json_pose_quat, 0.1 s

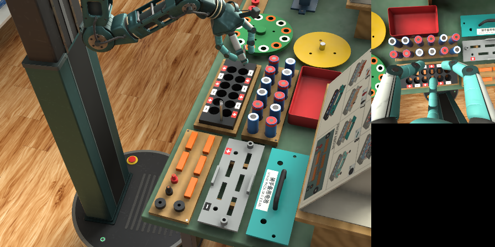R 409 61 200, 41 -11 -91, -61 -77 -18, 41, tips 0 -29 153, 25 14 152, -25 14 152. Base. Camera 562 -1014 1114, -21 64 -74, 97 22 -8
{"arm": {"position": [0.409, 0.061, 0.200], "rotation": [0.019, -0.915, 0.340, -0.216], "gripper": 0.041, "thumb": [0.000, -0.029, 0.153], "index": [0.025, 0.014, 0.152], "middle": [-0.025, 0.014, 0.152]}, "base": [0.000, 0.000, 0.000]}

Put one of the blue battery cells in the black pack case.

{"arm": {"position": [0.411, 0.063, 0.197], "rotation": [0.018, -0.917, 0.338, -0.210], "thumb": [0.000, -0.028, 0.152]}}
